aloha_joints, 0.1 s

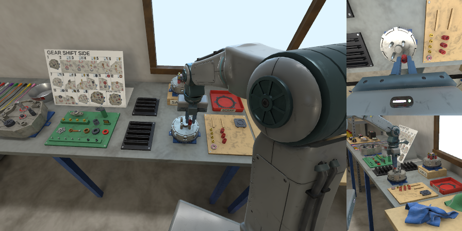R joints -37 17 -3 106 1 57 17, 438 265 125, 0 0 -100, 30 -96 0, 16. Torso joints 425. Base. Head 21 46. Camera -2 178 617, 65 24 -72, 35 -94 0
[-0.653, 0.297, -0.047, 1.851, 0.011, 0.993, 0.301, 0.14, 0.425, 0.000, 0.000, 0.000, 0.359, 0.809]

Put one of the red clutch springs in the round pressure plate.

[-0.650, 0.316, -0.046, 1.875, 0.012, 0.950, 0.299, 0.00, 0.425, 0.000, 0.000, 0.000, 0.356, 0.809]
